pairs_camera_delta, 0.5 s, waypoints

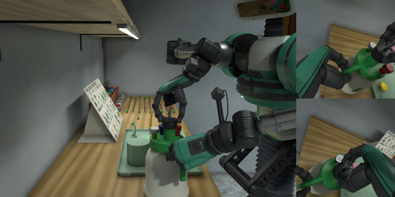R 63 58 792, 0 98 22, -91 -9 40, 39, tips 13 19 124, 24 73 126, 6 72 125, -10 43 56, -22 42 51. L 91 150 736, -5 40 91, 97 -20 14, 10, tips 14 -34 124, 21 -60 126, 6 -59 124, -10 -43 55, -22 -42 50. Base. Camera 474, 1 -98 -20

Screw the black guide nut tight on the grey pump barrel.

R: position x=+0 y=+1 z=-1 rotation rx=-0.1 ry=+0.0 rz=-0.1 grip=+13 thumb thumb_x=+1 thumb_y=-5 thumb_z=+0 index index_x=+0 index_y=+7 index_z=+0 middle middle_x=+0 middle_y=+9 middle_z=+0 ring ring_x=+0 ring_y=-2 ring_z=+5 little little_x=+1 little_y=-1 little_z=+3 | L: position x=+0 y=+0 z=+0 rotation rx=-0.1 ry=+0.1 rz=+0.0 grip=-10 thumb thumb_x=+5 thumb_y=-30 thumb_z=-14 index index_x=-1 index_y=+18 index_z=-7 middle middle_x=-1 middle_y=+13 middle_z=-7 ring ring_x=+0 ring_y=+1 ring_z=+1 little little_x=+1 little_y=+0 little_z=+0 | base forward=+0 left=+0 turn_left=+0.0
